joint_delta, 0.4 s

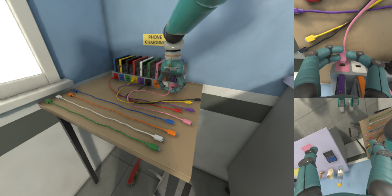R joints 117 52 -54 97 120 -115 -8, 360 -92 446, 0 0 -100, 0 100 0, 126, tips 0 -75 146, 12 74 147, -12 74 147. L joints 103 -7 126 75 -87 -69 -122, 553 305 23, 6 -2 -100, -32 95 -4, 7, tips 0 15 129, 12 -7 130, -12 -13 130. Torso joints 477. Base. Head 46 31. Camera 170 65 254, 60 62 -52, 72 -70 0

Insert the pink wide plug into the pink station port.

R501500500500500500500500 L481515475447489491535493t500488492i500509494m500510495 B500500500 E499500
